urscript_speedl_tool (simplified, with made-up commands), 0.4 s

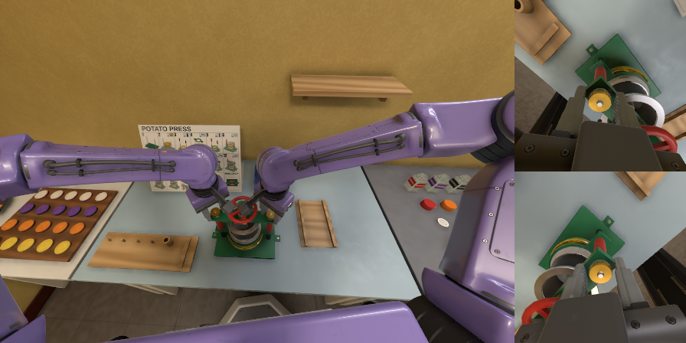R 42 472 244, 0 100 0, 76 -1 -66, 39. L -128 472 253, 0 100 0, 81 0 58, 39. Base. Head -6 49. Camera 669, 0 75 66, 100 0 0

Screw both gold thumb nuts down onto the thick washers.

right: speedl(in_tool([0.002, 0.014, -0.119, 0.01, 0.00, -0.06]), a=5)
right: rq_move(150)
left: speedl(in_tool([0.001, -0.014, -0.119, -0.01, -0.01, 0.07]), a=5)
left: rq_move(150)
set_base([0.000, 0.000, 0.000])
set_head([0.00, 0.00])
